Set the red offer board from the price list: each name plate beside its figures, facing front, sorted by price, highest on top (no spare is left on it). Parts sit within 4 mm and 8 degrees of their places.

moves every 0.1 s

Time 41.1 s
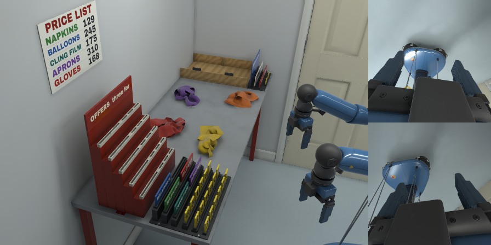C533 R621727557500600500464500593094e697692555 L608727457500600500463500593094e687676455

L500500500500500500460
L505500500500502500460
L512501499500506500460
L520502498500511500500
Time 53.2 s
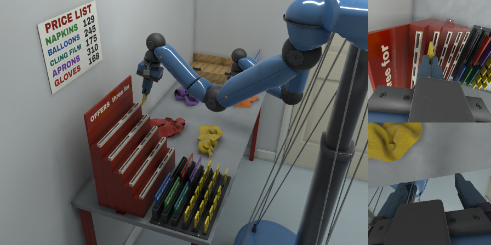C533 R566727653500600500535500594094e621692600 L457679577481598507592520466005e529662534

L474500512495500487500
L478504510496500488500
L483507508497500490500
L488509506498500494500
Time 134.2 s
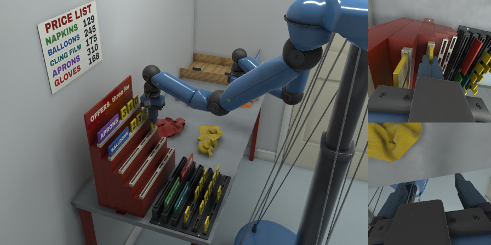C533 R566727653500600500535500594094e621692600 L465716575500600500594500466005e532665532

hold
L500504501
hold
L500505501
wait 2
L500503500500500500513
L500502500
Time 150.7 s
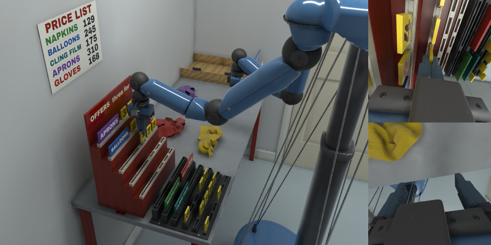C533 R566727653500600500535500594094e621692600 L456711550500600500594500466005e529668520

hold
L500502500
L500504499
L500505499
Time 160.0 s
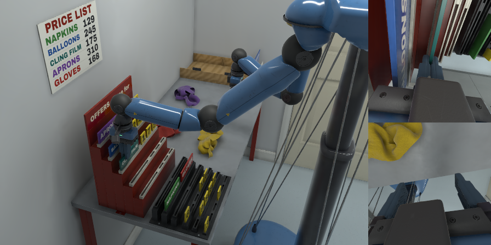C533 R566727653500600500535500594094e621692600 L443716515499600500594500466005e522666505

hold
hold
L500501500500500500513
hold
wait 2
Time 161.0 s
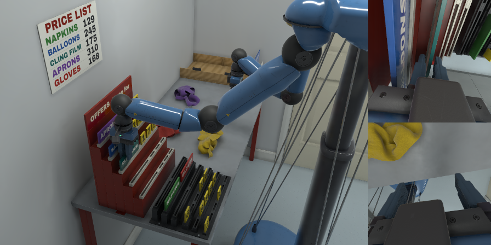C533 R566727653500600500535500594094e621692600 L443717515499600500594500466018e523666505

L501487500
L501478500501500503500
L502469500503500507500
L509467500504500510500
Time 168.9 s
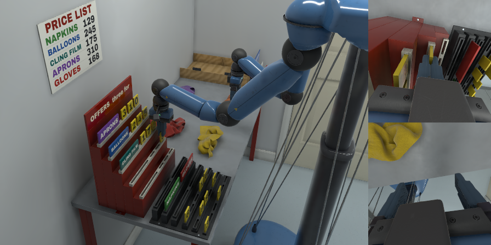C533 R566727653500600500535500594094e621692600 L475729572500600500594500466005e541674527

hold
hold
L500501500500500500513
hold
hold
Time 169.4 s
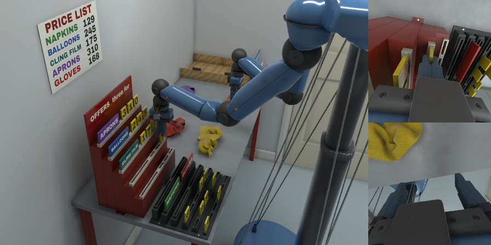C533 R566727653500600500535500594094e621692600 L475729572500600500594500466005e541674527

hold
hold
hold
L501498500
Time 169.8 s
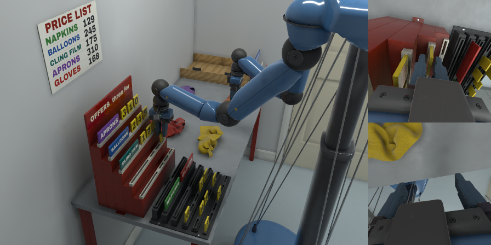C533 R566727653500600500535500594094e621692600 L474730572500600500594500466018e541674527

L501493500
L501487500
L501476499
L504468497
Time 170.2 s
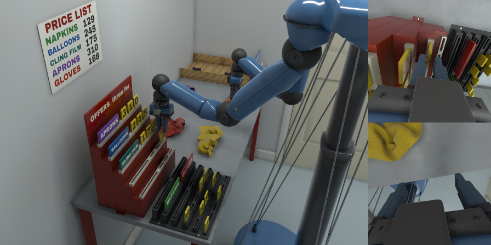C533 R566727653500600500535500594094e621692600 L475724572500600500594500466018e541674527

L510472493
L518482488
L527496483500500501500
L533510479
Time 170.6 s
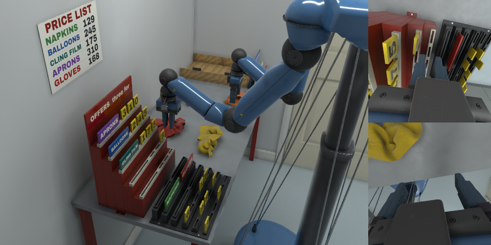C533 R566727653500600500535500594094e621692600 L484716566498600500594502466018e547679523

L535520477
L534526477500500499500
L533530479
L532531480499500499500
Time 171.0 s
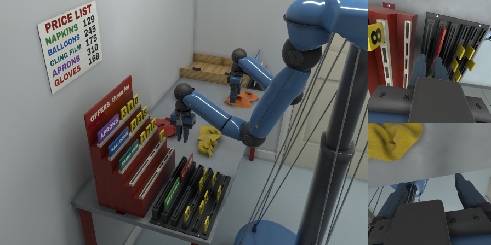C533 R566727653500600500535500594094e621692600 L498726557499600500594501466018e562687513

L531531480
L530532480
L530533481
L529533481
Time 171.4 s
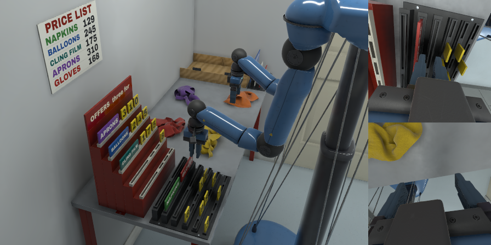C533 R566727653500600500535500594094e621692600 L513743548500600499594500466018e576691503

L527530482
L524526484
L518519489
L511511493
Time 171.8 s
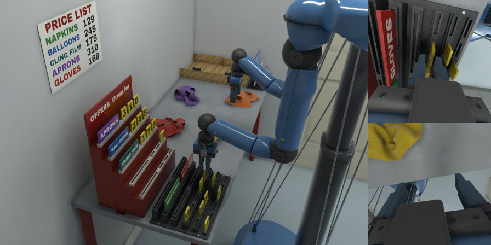C533 R566727653500600500535500594094e621692600 L522753542500600499594500466018e587692496

L505505497
hold
hold
hold
L500511500
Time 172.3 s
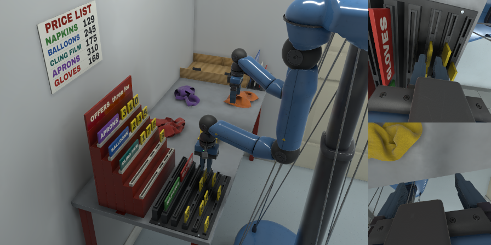C533 R566727653500600500535500594094e621692600 L523754541500600499594500466018e588692495

L500520500
L499516500
L499507500
hold
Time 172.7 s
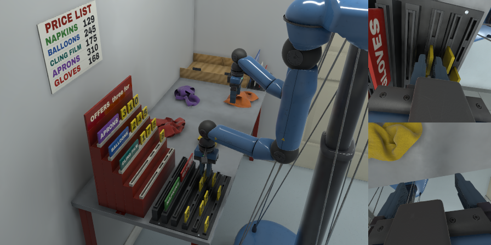C533 R566727653500600500535500594094e621692600 L523760541500600499594500466018e588692496

hold
L501500500501500500482
hold
hold
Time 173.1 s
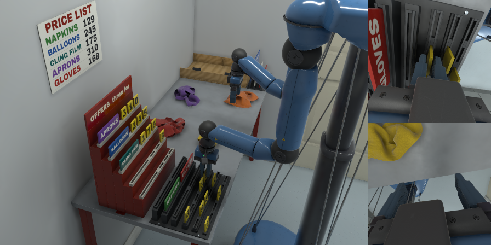C533 R566727653500600500535500594094e621692600 L523760541500600500594500466008e588692495

hold
hold
hold
L500498500
L500492500
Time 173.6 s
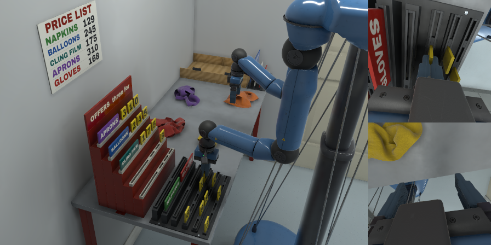C533 R566727653500600500535500594094e621692600 L523760541500600500594500466005e588692495

L499484500
L494472502
L486462504
L476459508
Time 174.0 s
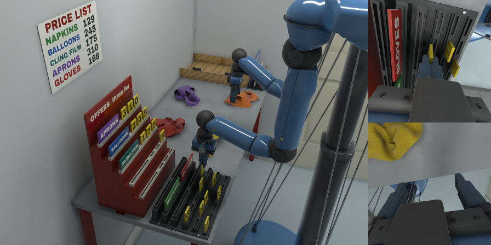C533 R566727653500600500535500594094e621692600 L518746542500600501594501466005e586692497

L467460512
L461465514
L458469514
L456472515
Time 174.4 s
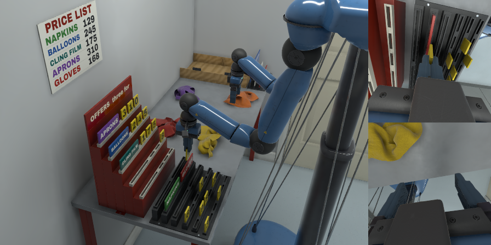C533 R566727653500600500535500594094e621692600 L501731549500600500594500466005e570690506

L455475515
L454478516
L453481516
L454489516
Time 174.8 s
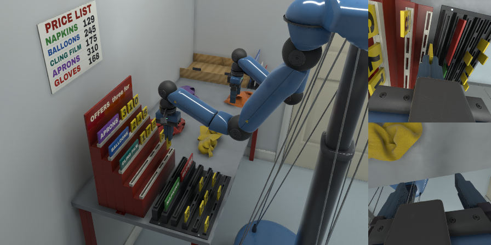C533 R566727653500600500535500594094e621692600 L483723555500600500594500466005e550683517

L459497514
L473504509
L487509505
L496507501
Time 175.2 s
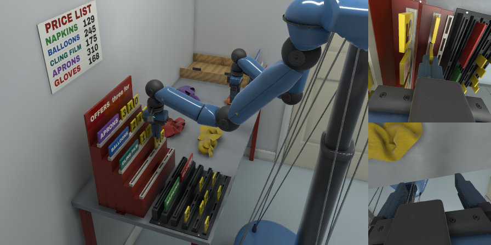C533 R565727653500600500535500594094e621692600 L470724559500600500594500466005e540676521

hold
hold
hold
hold
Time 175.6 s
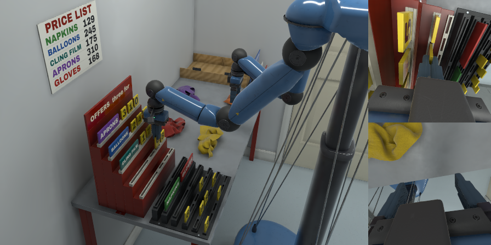C533 R566727653500600500535500594094e621692600 L470724559500600500594500466005e540676521

L501502501
L501503502
L501504501
L501504500
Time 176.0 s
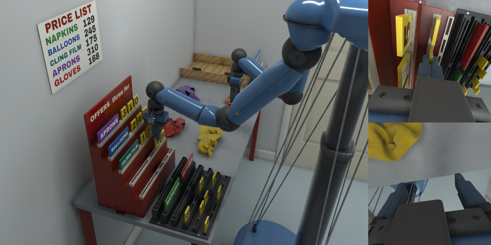C533 R566727653500600500535500594094e621692600 L470726559500600500594500466005e540676521

L501505500
L500505500
L500505500
L500505500
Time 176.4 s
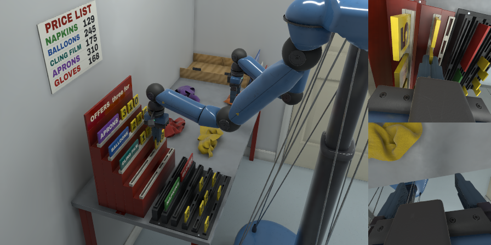C533 R566727653500600500535500594094e621692600 L470728559500600500594500466005e540676521

L500505500
L500503500
hold
hold
hold
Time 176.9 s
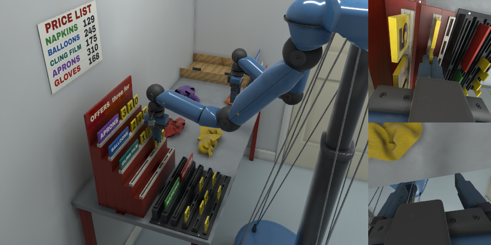C533 R566727653500600500535500594094e621692600 L470729559500600500594500466005e540676521

L499500500
hold
hold
R500499500
L500500500500500500513
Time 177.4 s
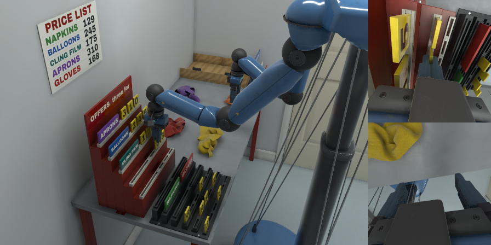C533 R566727653500600500535500594094e621692600 L470729559500600500594500466005e540676521

hold
hold
hold
hold
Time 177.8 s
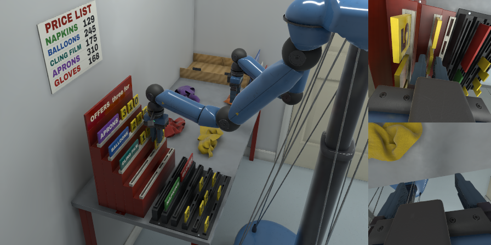C533 R566727653500600500535500594094e621692600 L470729559500600500594500466018e540676521

hold
L501499500
L501495500
L501488500
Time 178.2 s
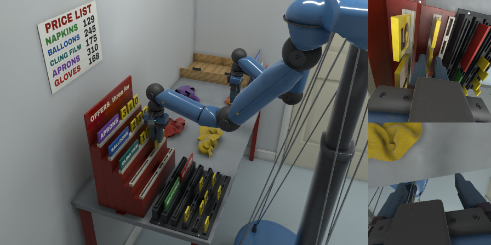C533 R566727653500600500535500594094e621692600 L470728559500600500594500466018e540676521

L502476499500500501500
L505468498501500503500
L512470494501500504500
L520477489501500504500
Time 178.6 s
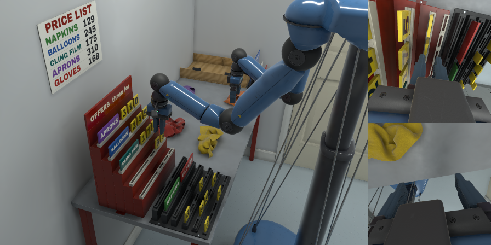C533 R566727653500600500535500594094e621692600 L474715558495600501594505466018e543678520

L529491483502500504500
L535504479501500503500
L537514477
L537521478499500499500
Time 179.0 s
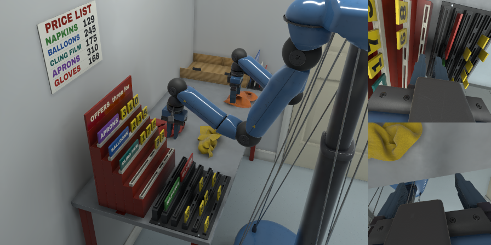C533 R566727653500600500535500594094e621692600 L489718548491600503594509466018e558686512

L536525478499500496500
L535527479498500495500
L535528479498500495500
L534529480498500496500
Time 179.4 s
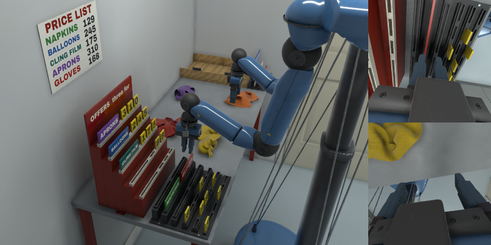C533 R566727653500600500535500594094e621692600 L505730539498600500594502466018e573691504

L533529480
L533530480
L533530481
L532530481
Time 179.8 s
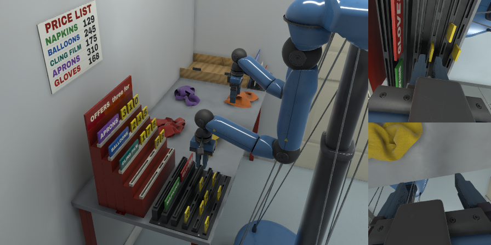C533 R566727653500600500535500594094e621692600 L517741532499600500594501466018e589692495

L532530481
L531529482
L529527483
L525524485
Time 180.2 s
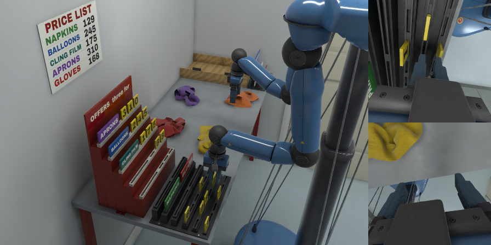C533 R566727653500600500535500594094e621692600 L532756523499600500594501466018e603690488

L518517489
L510510494
L504504497
hold
